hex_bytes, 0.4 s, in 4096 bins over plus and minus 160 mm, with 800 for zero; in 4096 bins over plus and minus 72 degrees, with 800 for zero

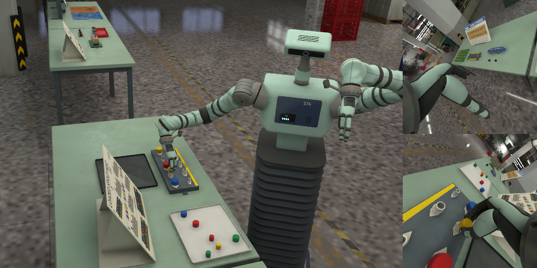R -94 992 1636, -1 100 0, 32 0 -95, 20, tips 12 22 104, 18 53 105, 3 55 105. L 480 571 1211, 0 100 0, 20 0 98, 81, tips 13 10 103, 18 -89 104, 3 -90 105. Base. Camera 1056, 2 44 90, 100 -4 0

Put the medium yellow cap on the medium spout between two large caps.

8028038CC800800800F03800800800800800800800800800800800800800800800000800800800800800800800800800800800800
